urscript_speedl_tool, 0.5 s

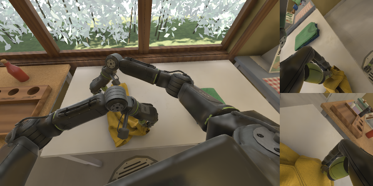R -204 496 355, 0 100 -1, -94 0 -34, 0, tips 14 33 124, 17 47 124, 4 46 124, -13 47 122, -27 49 109. L 33 479 191, 0 100 0, -100 0 -9, 0, tips 15 -37 125, 21 -52 126, 5 -52 126, -12 -48 122, -28 -49 109. Base. Head -20 52. Camera 546, 0 79 61, 100 0 0

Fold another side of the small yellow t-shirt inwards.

speedl(in_tool([-0.001, 0.000, -0.013, 0.00, 0.00, 0.00]), a=5) # right
rq_move(255) # right
set_thumb([0.000, 0.000, 0.000]) # right
set_index([0.000, 0.000, 0.000]) # right
set_middle([0.000, 0.000, 0.000]) # right
set_ring([0.000, 0.000, 0.000]) # right
set_little([0.000, 0.000, 0.000]) # right
speedl(in_tool([0.000, 0.000, 0.000, 0.00, 0.00, 0.00]), a=5) # left
rq_move(255) # left
set_thumb([0.000, 0.000, 0.000]) # left
set_index([0.000, 0.000, 0.000]) # left
set_middle([0.000, 0.000, 0.000]) # left
set_ring([0.000, 0.000, 0.000]) # left
set_little([0.000, 0.000, 0.000]) # left
set_base([0.000, 0.000, 0.000])
set_head([0.00, 0.00])
